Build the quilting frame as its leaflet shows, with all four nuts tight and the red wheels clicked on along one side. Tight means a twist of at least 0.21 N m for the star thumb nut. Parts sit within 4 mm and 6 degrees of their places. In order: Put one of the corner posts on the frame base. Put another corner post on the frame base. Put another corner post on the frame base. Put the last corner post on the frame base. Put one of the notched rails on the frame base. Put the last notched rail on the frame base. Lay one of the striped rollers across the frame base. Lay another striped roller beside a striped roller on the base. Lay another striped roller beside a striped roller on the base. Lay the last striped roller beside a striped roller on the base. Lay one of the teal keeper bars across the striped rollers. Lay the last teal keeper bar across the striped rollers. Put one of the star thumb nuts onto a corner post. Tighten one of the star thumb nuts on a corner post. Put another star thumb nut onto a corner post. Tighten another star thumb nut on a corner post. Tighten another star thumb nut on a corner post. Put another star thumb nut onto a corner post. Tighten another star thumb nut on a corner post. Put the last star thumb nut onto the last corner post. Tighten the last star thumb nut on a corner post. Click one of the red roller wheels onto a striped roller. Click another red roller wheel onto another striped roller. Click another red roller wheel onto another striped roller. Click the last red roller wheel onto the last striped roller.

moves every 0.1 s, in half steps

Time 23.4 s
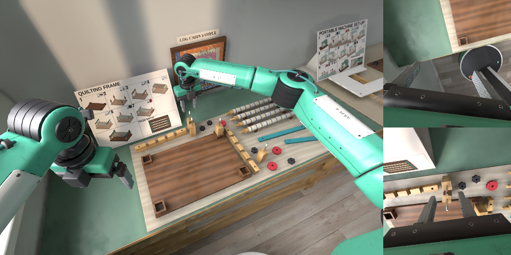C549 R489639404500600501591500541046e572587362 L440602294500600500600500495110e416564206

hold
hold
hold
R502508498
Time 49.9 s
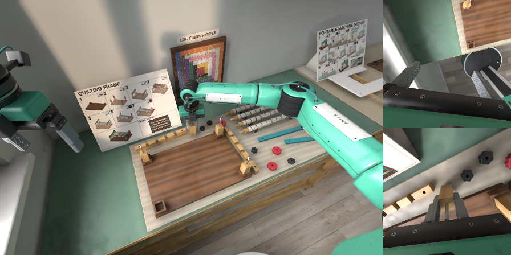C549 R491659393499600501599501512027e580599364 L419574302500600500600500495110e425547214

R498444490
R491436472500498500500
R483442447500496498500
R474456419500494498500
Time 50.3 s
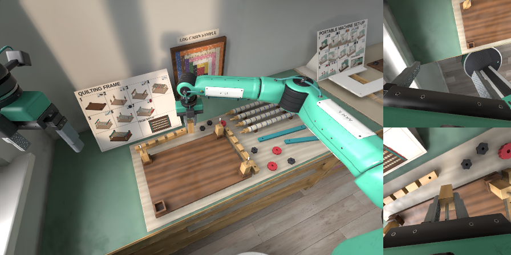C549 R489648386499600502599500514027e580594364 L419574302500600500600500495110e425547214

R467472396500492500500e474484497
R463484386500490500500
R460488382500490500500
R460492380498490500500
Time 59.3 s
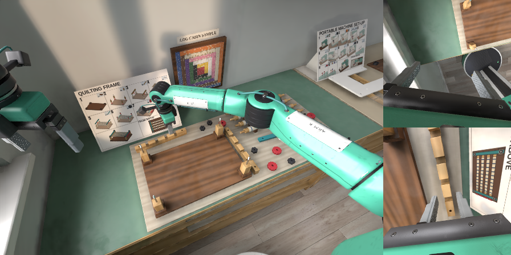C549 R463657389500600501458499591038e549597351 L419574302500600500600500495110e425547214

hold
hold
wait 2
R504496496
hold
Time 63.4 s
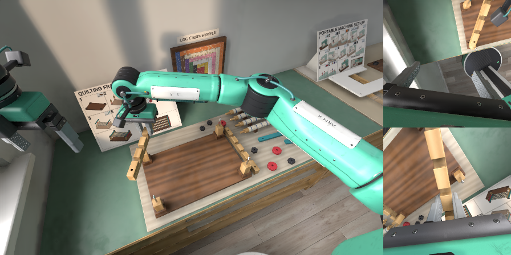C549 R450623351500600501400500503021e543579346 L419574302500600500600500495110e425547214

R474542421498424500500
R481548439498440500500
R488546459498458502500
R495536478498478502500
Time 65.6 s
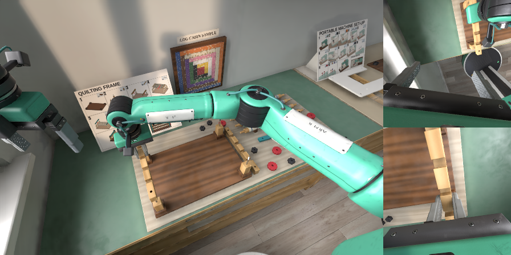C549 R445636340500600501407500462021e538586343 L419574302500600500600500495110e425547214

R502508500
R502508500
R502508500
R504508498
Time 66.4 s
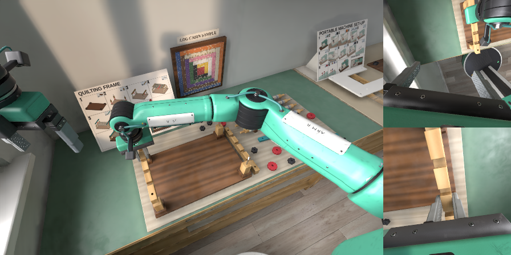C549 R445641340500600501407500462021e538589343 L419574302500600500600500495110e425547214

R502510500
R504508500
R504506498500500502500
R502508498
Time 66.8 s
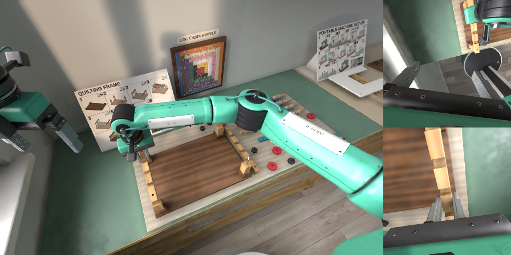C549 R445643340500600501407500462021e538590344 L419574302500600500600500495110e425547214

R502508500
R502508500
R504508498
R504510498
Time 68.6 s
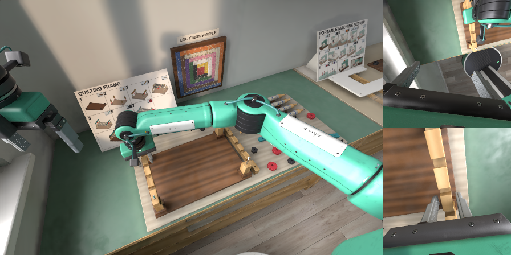C549 R445650340499600501407500462036e538594343 L419574302500600500600500495110e425547214

hold
R504498498
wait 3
R502490500
R502478500
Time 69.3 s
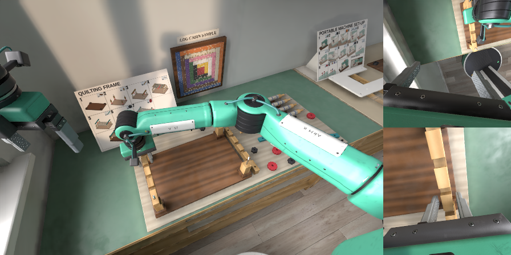C549 R445649340499600501407500462036e538594343 L419574302500600500600500495110e425547214

R502454498
R506432498
R520422505
R539430514500500500491
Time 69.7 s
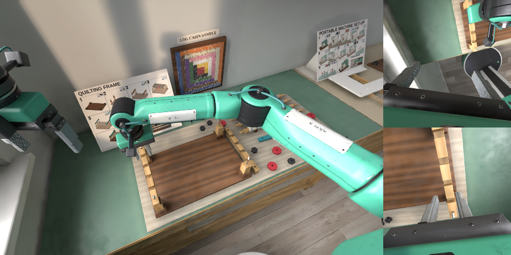C549 R447636340499600501407500462036e540587344 L419574302500600500600500495110e425547214

R569458527
R592488538
R612514545
R620526548
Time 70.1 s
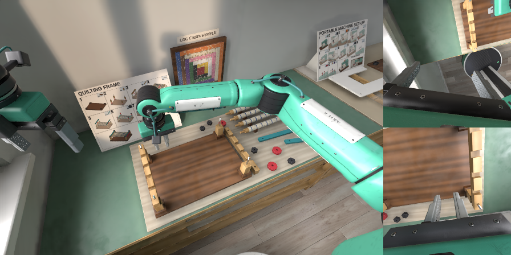C549 R467634348499600501407499462027e556586355 L419574302500600500600500495110e425547214

R624530548
R624530548
R624530548
R624530548
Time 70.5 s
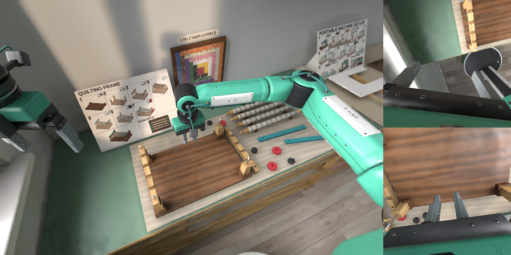C549 R492641358499600501407499462027e582589364 L419574302500600500600500495110e425547214

R624530548
R622530548
R622530546
R620530546e610506493
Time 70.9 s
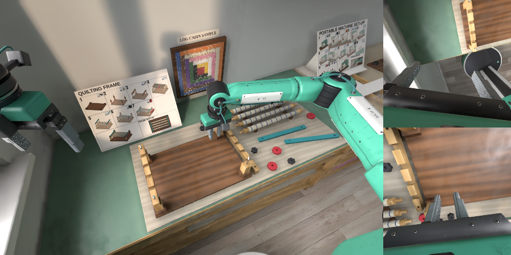C549 R518648368499600500407499462027e608593366 L419574302500600500600500495110e425547214

R616530546
R606530541
R585532532
R559534521
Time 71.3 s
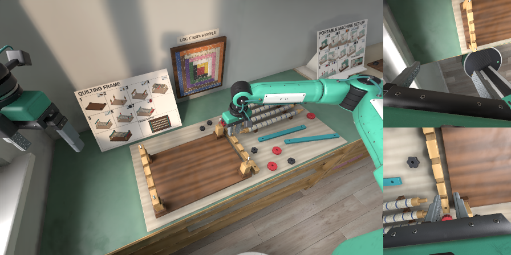C549 R538655377499600500407499462027e629595363 L420573302499600500600501495110e425547214

R531526512
R512518503
R502508498
hold
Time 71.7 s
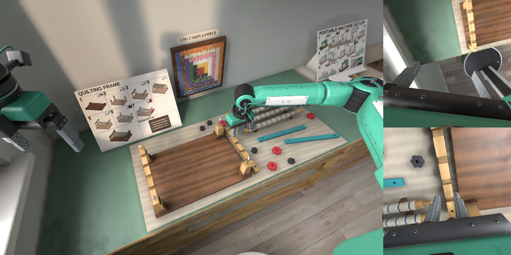C549 R541659378499600500407500462027e632596362 L419574303500600500600500495110e425547214

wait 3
R498496498
R496496496
hold
hold
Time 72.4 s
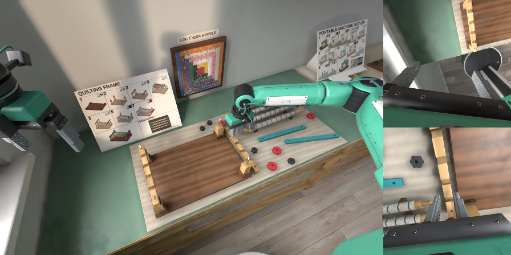C549 R541658377499600500407500462027e632596362 L419574303500600500600500495110e425547214

hold
R500508498
R500518496
R500534496
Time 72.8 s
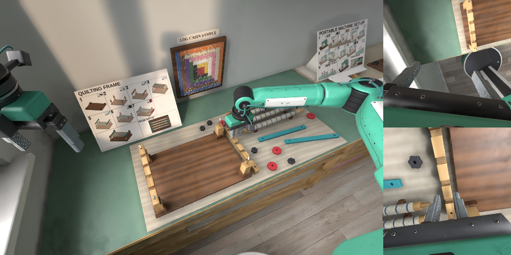C549 R541661377499600500407499462027e632597362 L419574303500600500600500495110e425547214

R500544496502502500500
R500544498
R500536496
R500524498
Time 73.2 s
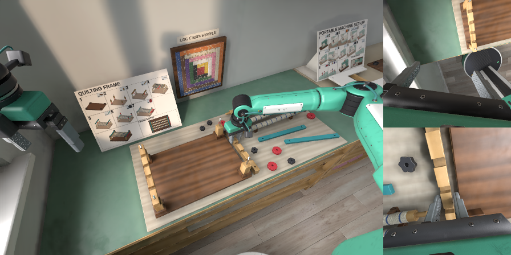C549 R541670377500600501407500463027e631600362 L419574303500600500600500495110e425547214

R500512498
hold
R500500496
R500498496500500500473
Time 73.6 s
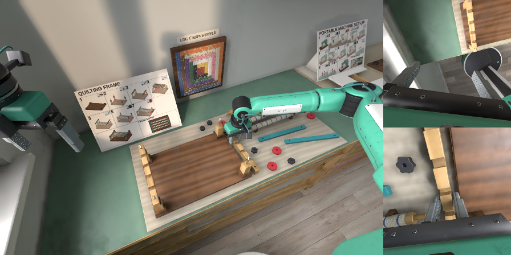C549 R541671377499600501407500463027e631601362 L419574303500600500600500495110e425547214

hold
hold
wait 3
R500488498
R500476498
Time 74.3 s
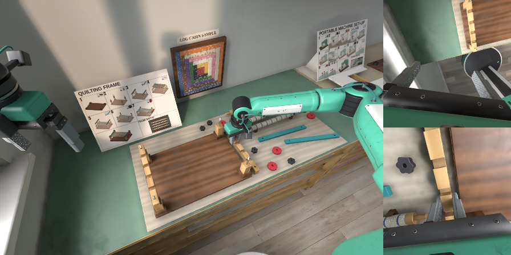C549 R541671377499600501407500463021e631601362 L419574303500600500600500495110e425547214

R500452498e498480502
R500428498e500472502
R498398498e500466502
R492382494e494464504
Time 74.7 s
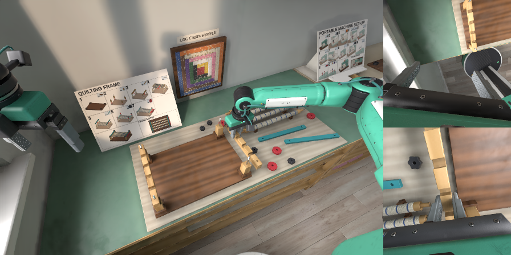C549 R540657377499600501407500463021e632595362 L419574303500600500600500495110e425547214

R479376489
R465382484
R455408480
R455442480
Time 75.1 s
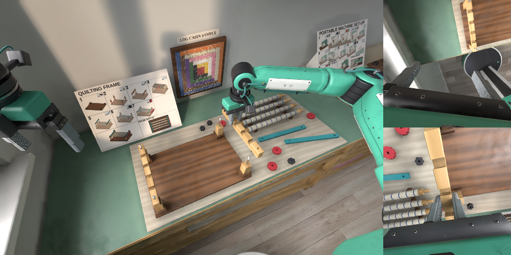C549 R534634374499600501407500463021e626588364 L419574302500600500600500495110e425547214

R467484484
R480514489
R492524494
R498520496
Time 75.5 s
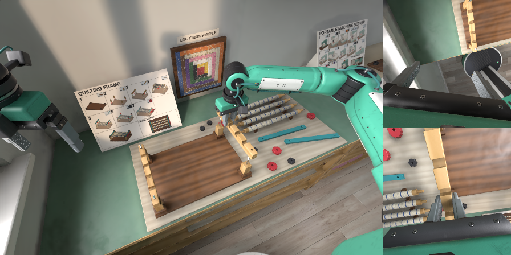C549 R529634372500600501407500463021e621588365 L419574303500600500600500495110e425547214

R500510498
hold
hold
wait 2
R502498496
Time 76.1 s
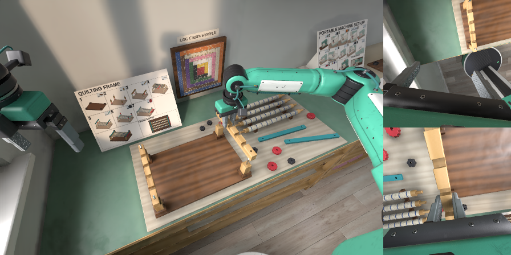C549 R529636372499600501407500463021e621589365 L419574302500600500600500495110e425547214

R502500496
R500504496498500500500
R500506496
R500506498
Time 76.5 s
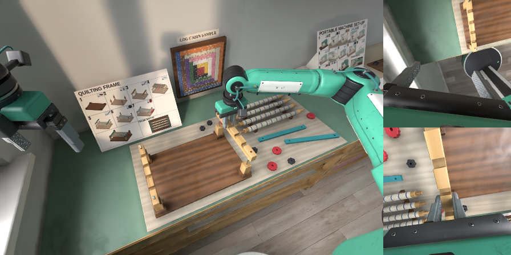C549 R529637372499600500407500463021e621589365 L419574302500600500600500495110e425547214

R500508498
R500508498
R500508496
R502508496
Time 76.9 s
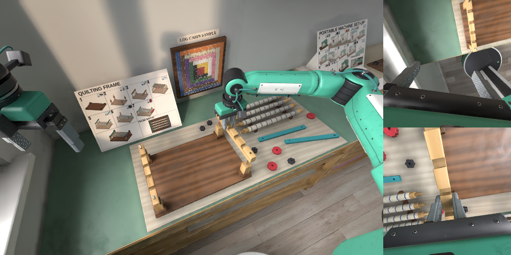C549 R529639372499600500407500463021e621590365 L419574303500600500600500495110e425547214

R502508498
R500508498
R500508498
R500508498
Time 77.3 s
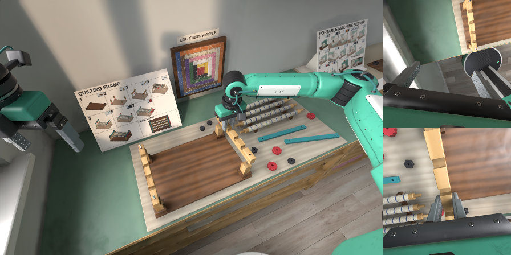C549 R529642372500600500407500463021e621591365 L419574303500600500600500495110e425547214

R500508498
R500508496
R500508496
R500508498
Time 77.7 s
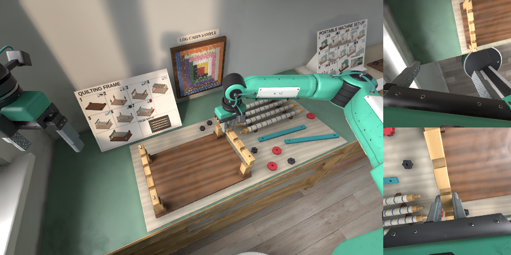C549 R529644372499600500407500463021e621592365 L419574303500600500600500495110e425547214

R502508498
R502508498
R500508496
R500508496
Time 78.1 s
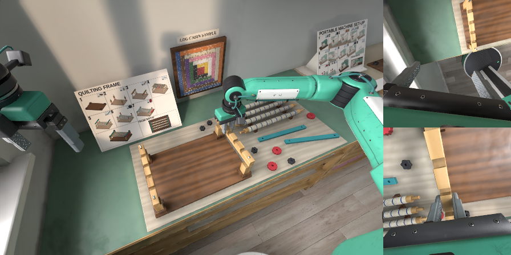C549 R529646372500600500407500463021e621593365 L419574303500600500600500495110e425547214

R500508498
R500510498
R500510498
R500508498
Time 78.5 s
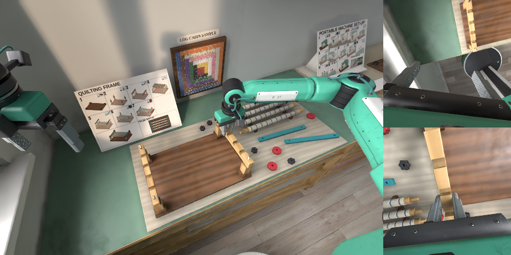C549 R529649372499600500407500463021e621594365 L419574303500600500600500495110e425547214

R502506498
R502508496
R500506496
hold
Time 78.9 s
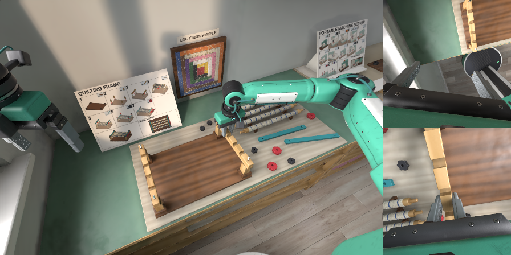C549 R529651372499600500407500463021e622595365 L419574302500600500600500495110e425547214

hold
R500500498500500500515
hold
hold
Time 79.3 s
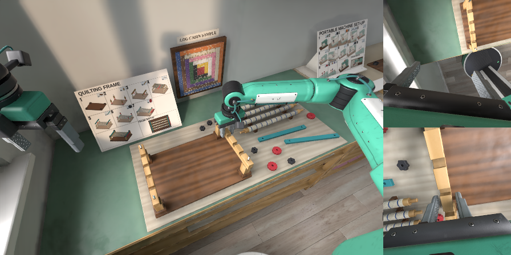C549 R529651372500600500407500463036e621595365 L419574302500600500600500495110e425547214

hold
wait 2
R500490498
R502478498
R502452498
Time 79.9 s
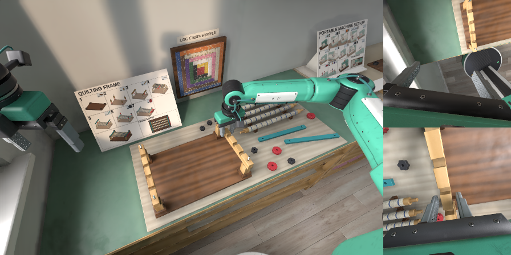C549 R529649372500600500407500463036e621594365 L419574303500600500600500495110e425547214

R504432498500498500500
R516424505500488500500
R533432516500476500495
R561462531500458500500
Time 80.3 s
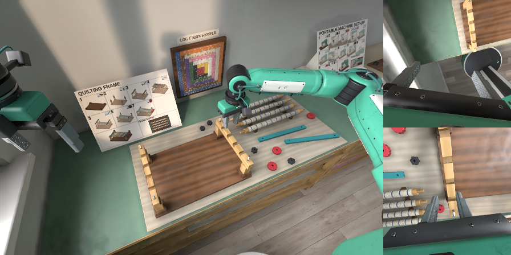C549 R532635374499600500411500455036e624590364 L419574302500600500600500495110e425547214

R586494544500444500500
R604522553500432500500
R611534557500424500500
R613536557500422500500e580508468
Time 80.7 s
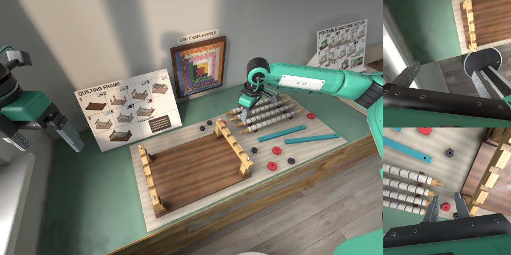C549 R553638385499600500441499419031e641592359 L420574303500600500600500495110e425547214

R611536557502422500500e574504463
R611536557502422500500e566504465
R611536555500422500500
R608538553500424500500
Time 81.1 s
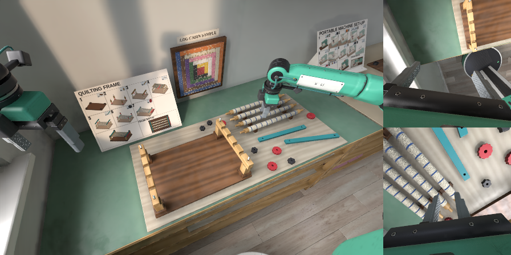C549 R576646397499600500494500400031e657593350 L420574302500600500600500495110e425547214

R600538551502430500500
R578538540502444498500
R555534527502460498500
R529528513500478500500
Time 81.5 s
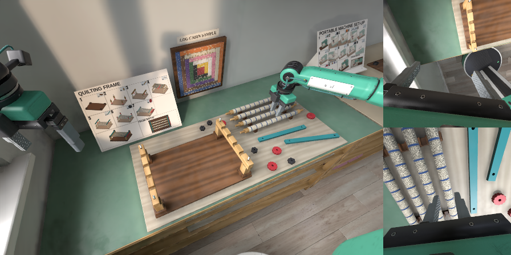C549 R593655406499600500535500406031e664594345 L420573303499600500600501495110e425547214

R512518505500492500500
R500508498
hold
hold
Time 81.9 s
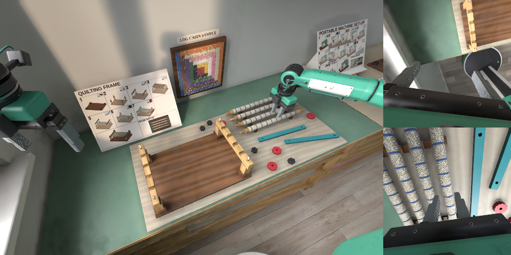C549 R595658407499600500538500407031e664594345 L419574303500600500600500495110e425547214

hold
R500506498
R500518498
R500534498502500500500
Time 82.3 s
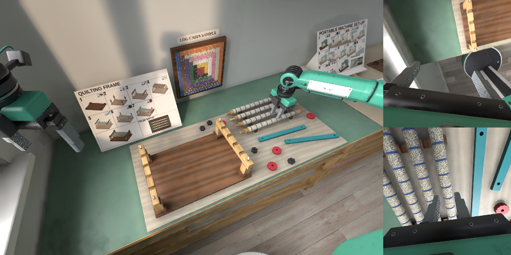C549 R595660407500600500538500407031e664594345 L420574303500600500600500495110e425547214

R498546498
R498546496
R500538496
R500524498
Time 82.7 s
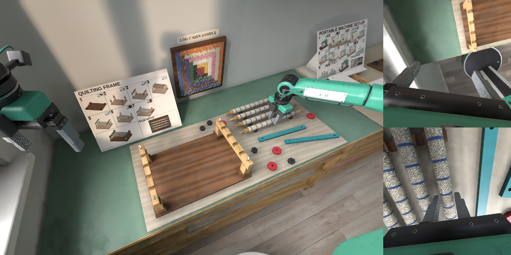C549 R595670407500600501538501407031e663596346 L419574303500600500600500495110e425547214

R500512498
hold
hold
R500498498500502500469
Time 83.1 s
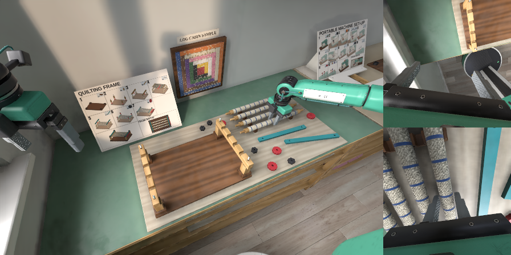C549 R594671407499600501538501407031e663596346 L420574303500600500600500495110e425547214

hold
hold
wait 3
R500488496
R500478496
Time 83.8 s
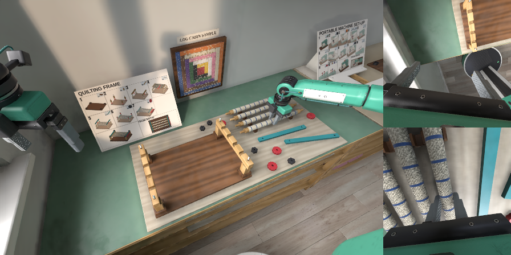C549 R595671407499600501537501407024e663596346 L420574303500600500600500495110e425547214

R498454496
R492432494
R475410489
R457400480
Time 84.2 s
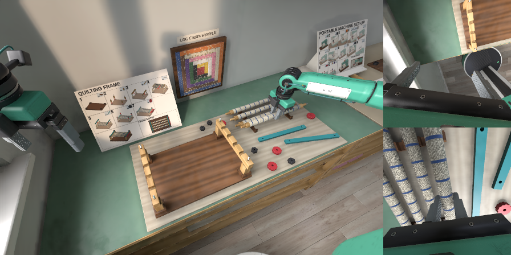C549 R593658406499600501537501407024e663595346 L420574303499600500600501495110e425547214

R437398471e471484523
R424404466e459482530 Le502498504
R414408462e448484534
R410416460e438484537
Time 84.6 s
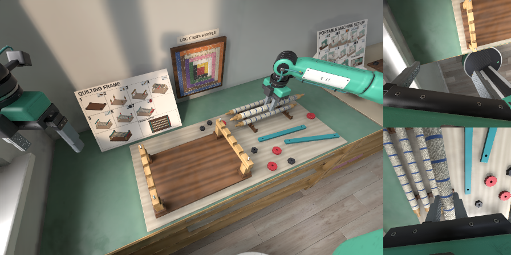C549 R577638400500600501537501407024e656591351 L419574302499600500600500495110e425547214

R402430457
R396450453
R388472451
R384488448
